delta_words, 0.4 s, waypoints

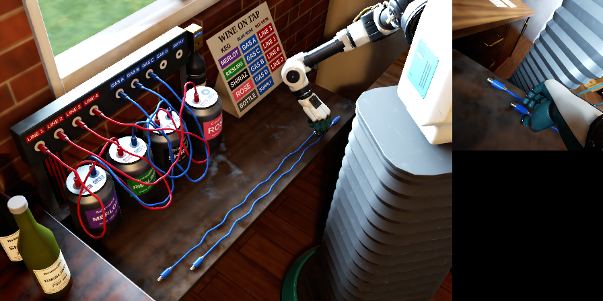R 323 1161 1237, 5 100 5, 76 0 -65, 22, tips 15 28 124, 21 65 126, 4 65 125, -12 66 122, -28 67 109. Base. Camera 1187, 1 72 69, 100 -1 0

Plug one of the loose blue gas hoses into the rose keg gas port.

R down 14 near 1 tipaway 0 close 1t500500500i500500500m500501500r500500500l500500500
